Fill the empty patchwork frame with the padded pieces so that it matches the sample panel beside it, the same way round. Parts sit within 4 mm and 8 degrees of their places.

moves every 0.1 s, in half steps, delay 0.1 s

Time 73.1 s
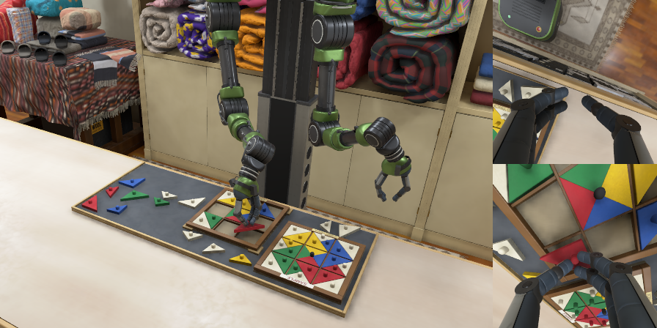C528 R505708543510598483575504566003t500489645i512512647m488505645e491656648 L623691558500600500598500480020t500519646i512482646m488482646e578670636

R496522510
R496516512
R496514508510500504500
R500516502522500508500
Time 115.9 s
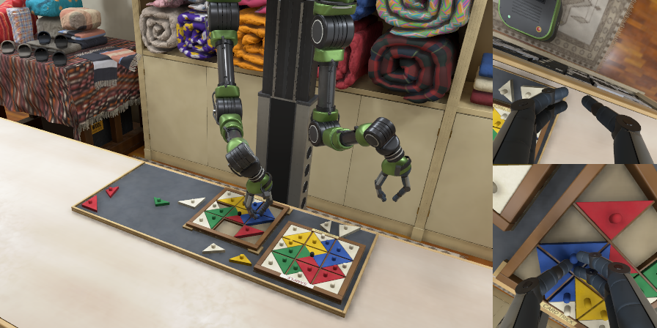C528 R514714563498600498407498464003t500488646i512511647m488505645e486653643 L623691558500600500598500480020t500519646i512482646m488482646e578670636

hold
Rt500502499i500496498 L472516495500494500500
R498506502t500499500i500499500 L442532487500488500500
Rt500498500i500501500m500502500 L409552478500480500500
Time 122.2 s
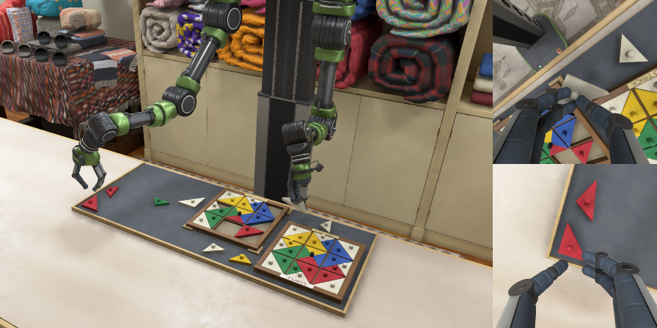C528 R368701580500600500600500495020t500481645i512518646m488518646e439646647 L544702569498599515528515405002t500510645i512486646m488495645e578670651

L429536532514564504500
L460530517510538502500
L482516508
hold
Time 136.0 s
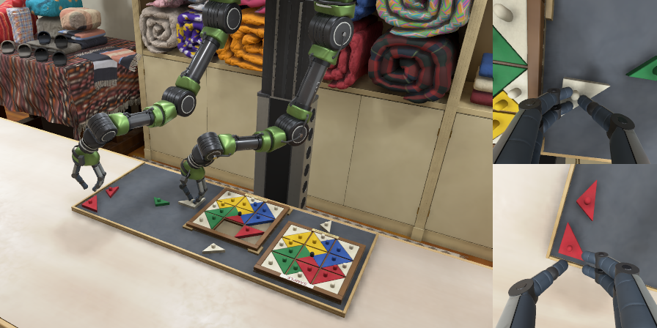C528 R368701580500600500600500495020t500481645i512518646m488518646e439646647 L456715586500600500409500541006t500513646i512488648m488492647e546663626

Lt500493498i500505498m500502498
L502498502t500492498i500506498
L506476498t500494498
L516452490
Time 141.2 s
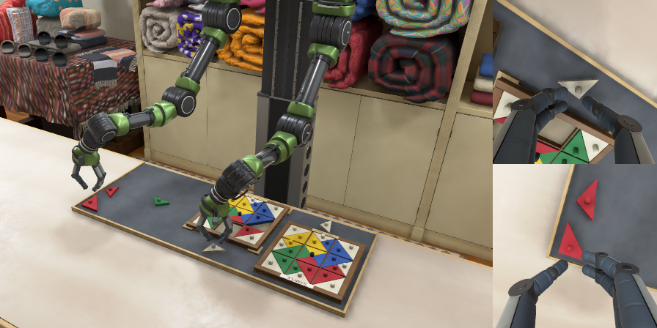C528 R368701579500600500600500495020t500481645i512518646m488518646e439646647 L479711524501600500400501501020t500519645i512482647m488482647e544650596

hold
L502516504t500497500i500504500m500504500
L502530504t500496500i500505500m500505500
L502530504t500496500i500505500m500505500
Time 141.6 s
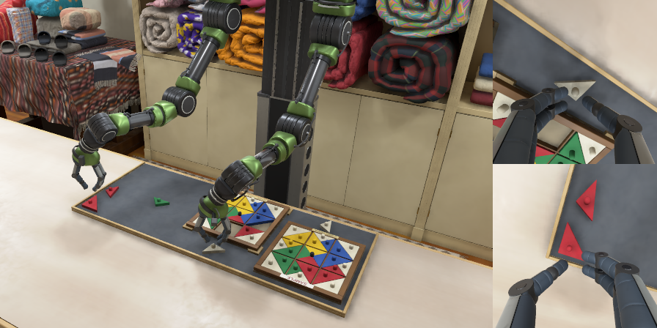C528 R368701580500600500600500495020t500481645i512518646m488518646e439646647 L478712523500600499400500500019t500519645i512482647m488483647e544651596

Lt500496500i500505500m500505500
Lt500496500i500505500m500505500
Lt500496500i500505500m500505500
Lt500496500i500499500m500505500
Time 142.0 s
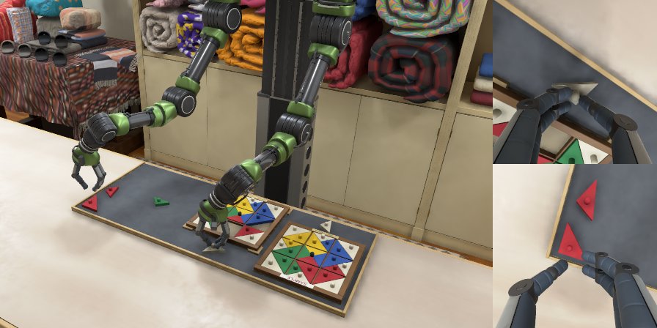C528 R368701580500600500600500495020t500481645i512518646m488518646e439646647 L478715524500600499400500500008t500514645i512488647m488489647e544650596

Lt500501500i500499500m500505500
Lt500498499i500504499m500502499
L504500502t500496498i500507498m500502498
L504480506502510500500i500506498
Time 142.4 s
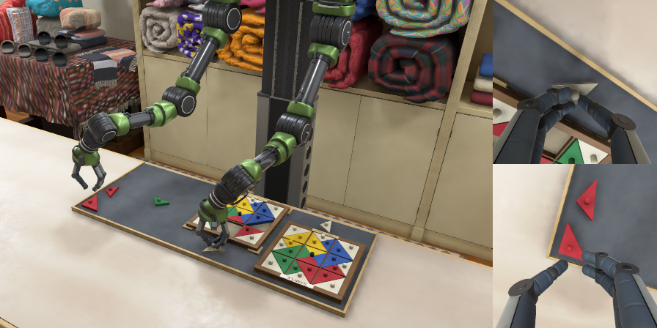C528 R368701580500600500600500495020t500481645i512518646m488518646e439646647 L478715524500600499400500500005t500513645i512488647m488494647e544650596

L508456514506520502500
L517438532510536506500t500496499
L527438553512546508500
L538454573514556508500
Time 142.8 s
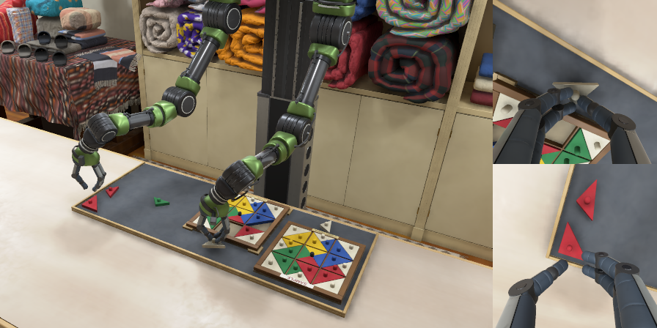C528 R368701579500600500600500495020t500481645i512518646m488518646e439646647 L479710526499600502400499510003t500512645i512489647m488495645e544651596

L542474579516558508500
L540502573518554506500
L531522559518546506500
L519524538514530504500
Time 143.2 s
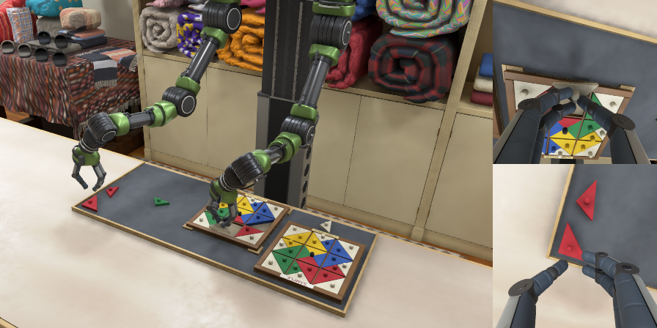C528 R368701580500600500600500495020t500481645i512518646m488518646e439646647 L485704538496599511409492540003t500512645i512489647m488495645e548654599

L510516520508516502500
hold
hold
hold
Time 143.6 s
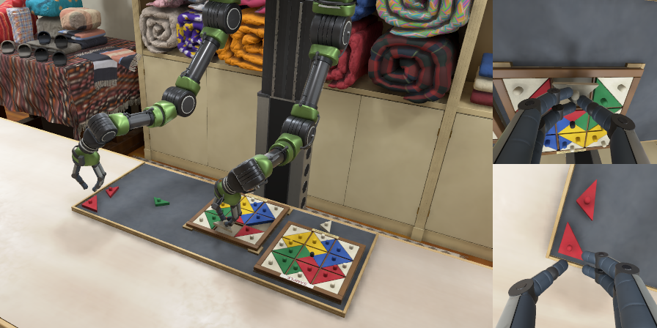C528 R368701579500600500600500495020t500481645i512518646m488518646e439646647 L488707543497598517415488552003t500512645i512489647m488495645e548654599

hold
L500512500500502498500
L500522496502504496500
L502524492
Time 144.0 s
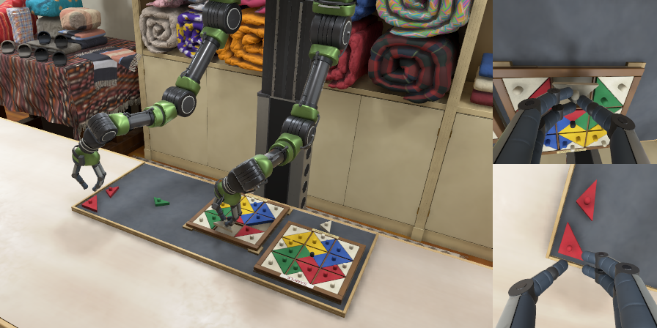C528 R368701580500600500600500495020t500481645i512518646m488518646e439646647 L488707543497598517415488552003t500512645i512489647m488495645e548654599

L504518490500502498500
L504516494488500496500
L502516504476500493500
L500522512466500489500
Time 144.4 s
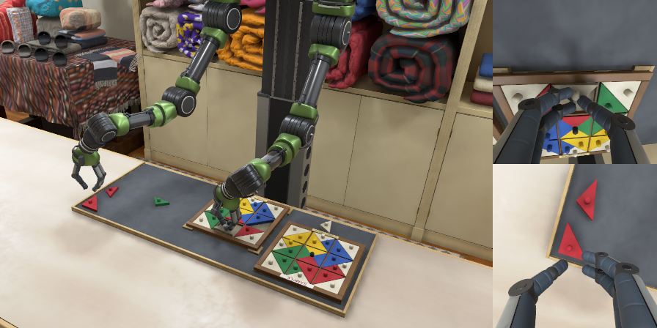C528 R368701579500600500600500495020t500481645i512518646m488518646e439646647 L488710541500599517416490554003t500512645i512489647m488495645e547652597

L498522514464500489500t500495498
L498518508472500493500i500504499
L500510504
hold
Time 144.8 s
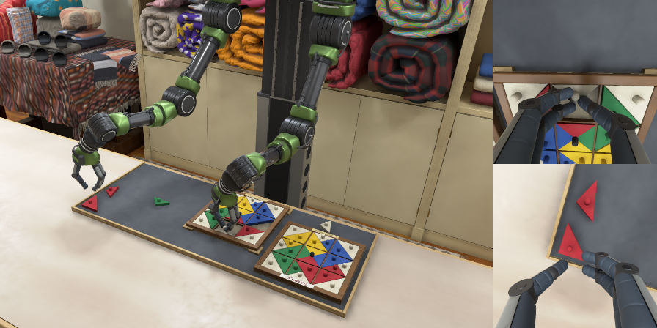C528 R368701580500600500600500495020t500481645i512518646m488518646e439646647 L487713543506600498416505554003t500512645i512489647m488495645e548658606

Li500506498
hold
hold
L502504500t500498499i500503499
Lt500501500i500500501
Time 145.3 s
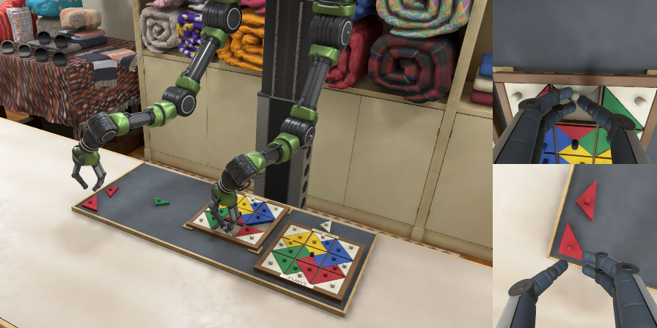C528 R368701580500600500600500495020t500481645i512518646m488518646e439646647 L487714543506600496416507554003t500512645i512489647m488495645e549658607

Lt500502500i500498500m500498500
L502502500t500503500i500497500m500497500
L504488502500492500500t500504500i500496499m500495500
L510472502500484500500t500507501i500494500m500491501
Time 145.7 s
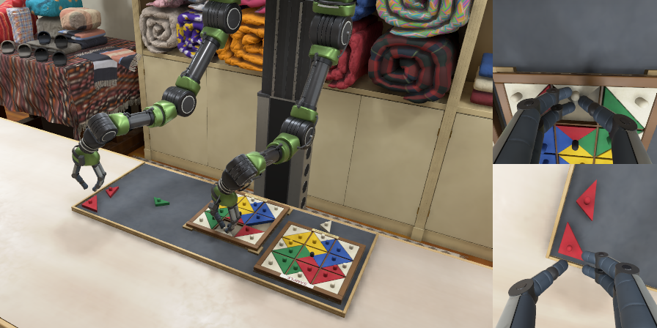C528 R368701580500600500600500495020t500481645i512518646m488518646e439646647 L487714543506600496416507554007t500514645i512487647m488494645e549658607

L530460505500472502500i500496500m500491502
L554456511500462502500t500502501m500492502
L582462514500452502500
L606468518500444502500
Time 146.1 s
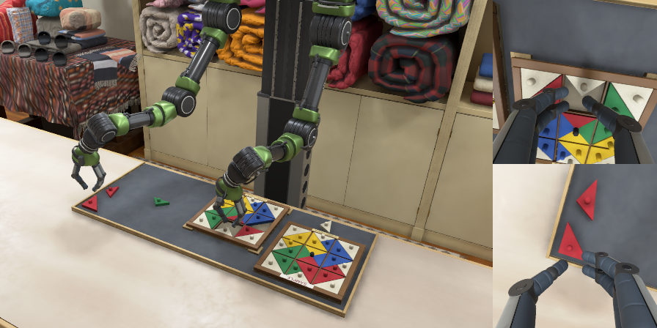C528 R368701579500600500600500495020t500481645i512518646m488518646e439646647 L493707544506600497408506539019t500519646i512482647m488484647e552661610

L626476519500438502500
L643482523500434502500m500499500
L655490525500430502500
L661496526500430502500
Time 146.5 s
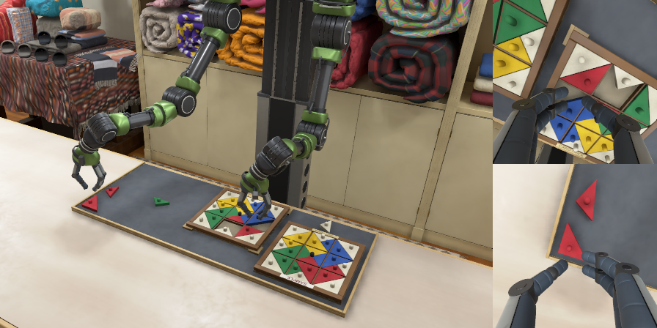C528 R368701580500600500600500495020t500481645i512518646m488518646e439646647 L514703547505600499400505503019t500519646i512482647m488483647e564667621

L665504524500428502500
L665510526500430502500
L661516524500432502500
L653522525498438502500
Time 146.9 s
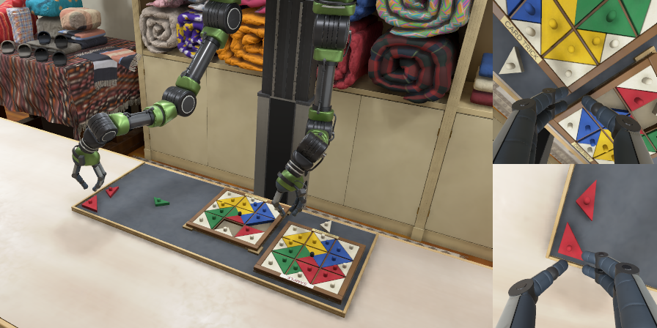C528 R368701580500600500600500495020t500481645i512518646m488518646e439646647 L542703551502600501408503462019t500519646i512482647m488482647e573670637

L637526521498444502500
L620532519498450500500
L596538514498458500500
L572540510498468500500
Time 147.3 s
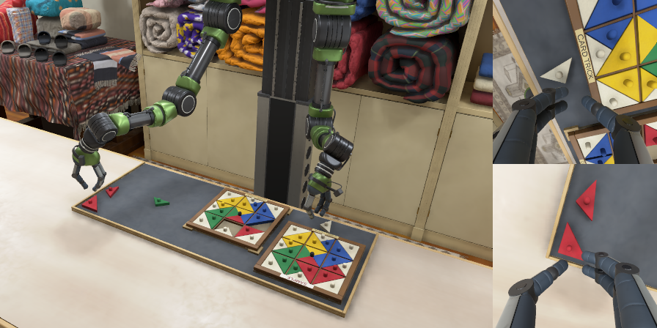C528 R368701580500600500600500495020t500481645i512518646m488518646e439646647 L565707554500600500425500434020t500519646i512482647m488482647e575670650

L544532507498480500500
hold
hold
hold
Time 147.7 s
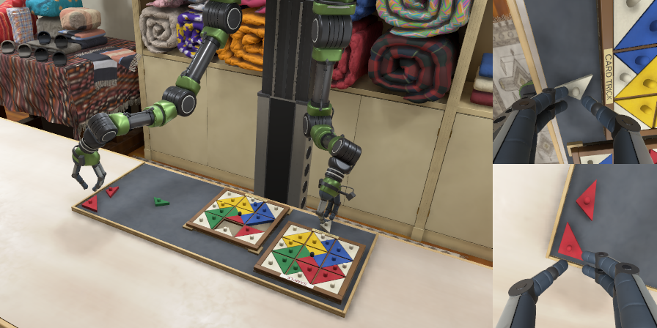C528 R368701579500600500600500495020t500481645i512518646m488518646e439646647 L572712555500600500433500425020t500519646i512482647m488482647e574670654

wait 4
L498502502
hold
hold
hold
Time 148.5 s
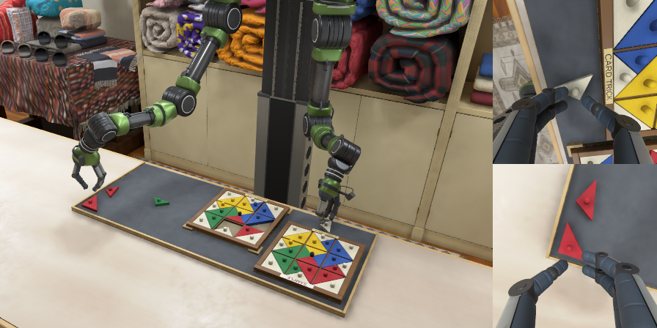C528 R368701579500600500600500495020t500481645i512518646m488518646e439646647 L572712555500600500433500425020t500519646i512482647m488482647e574670654

L502500500
hold
L502508500t500494500i500506500m500506500
L500522500
L500528500t500494500i500506500m500506500
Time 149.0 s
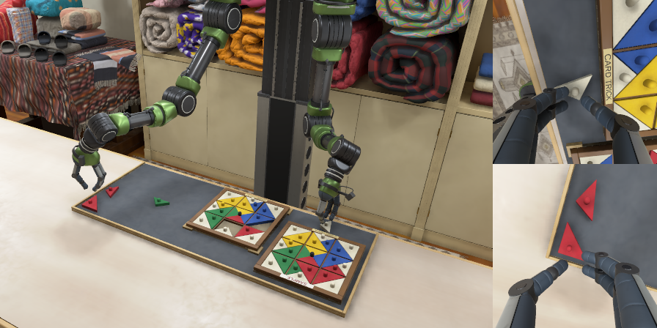C528 R368701579500600500600500495020t500481645i512518646m488518646e439646647 L572712555500600500433500425014t500516646i512484647m488485647e574670654

Lt500494500i500507500m500506500
L500510502t500494500i500507500m500506500
Lt500499499i500501499m500506499
Lt500497499i500504498m500502499
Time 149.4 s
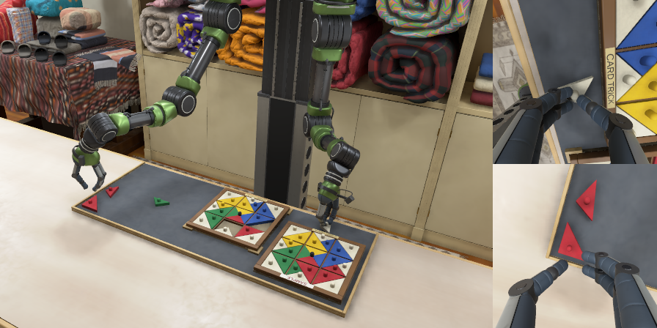C528 R368701580500600500600500495020t500481645i512518646m488518646e439646647 L571715555500600499433500425004t500511647i512488648m488492647e574670654

L502506502t500494497i500507497m500502498
Lm500502499
hold
L498490502
L494468502500502500500
